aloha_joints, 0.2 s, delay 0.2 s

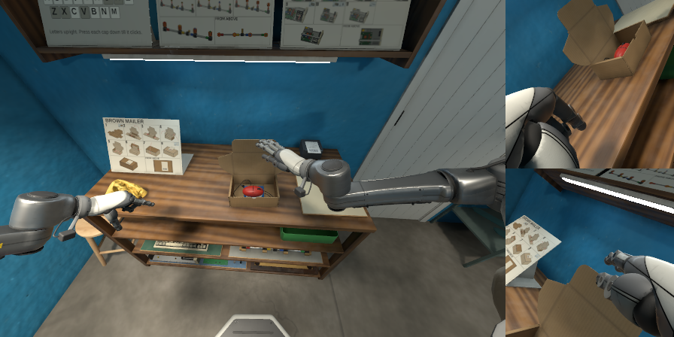R joints 65 65 -91 128 -13 -38 104, 580 -61 1075, 35 39 -85, 72 47 51, 39, tips 30 105 101, 29 155 104, 5 166 110, -19 157 105. L joints 12 102 -57 117 -6 9 77, 458 425 964, 11 -9 -99, -76 64 -14, 73, tips 9 10 133, 16 -112 134, 6 -47 80, -11 -43 71. Torso joints 802. Base. Head 1 43. Camera 137 1 1505, 73 1 -69, 1 -100 0
[0.206, 1.782, -1.001, 2.043, -0.113, 0.150, 1.337, 0.70, 0.009, 0.010, 0.133, 0.016, -0.112, 0.134, 0.006, -0.047, 0.080, -0.011, -0.043, 0.071, 1.138, 1.127, -1.580, 2.231, -0.232, -0.669, 1.816, 0.38, 0.030, 0.105, 0.101, 0.029, 0.155, 0.104, 0.005, 0.166, 0.110, -0.019, 0.157, 0.105, 0.802, 0.000, 0.000, 0.000, 0.010, 0.753]

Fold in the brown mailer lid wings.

[0.210, 1.798, -0.999, 2.054, -0.108, 0.152, 1.343, 0.70, 0.009, 0.010, 0.133, 0.016, -0.112, 0.135, 0.006, -0.047, 0.080, -0.011, -0.043, 0.071, 1.366, 0.955, -1.684, 2.046, 0.053, -0.706, 1.682, 0.38, 0.031, 0.104, 0.102, 0.029, 0.155, 0.104, 0.005, 0.166, 0.110, -0.019, 0.156, 0.105, 0.795, 0.000, 0.000, 0.000, 0.009, 0.754]
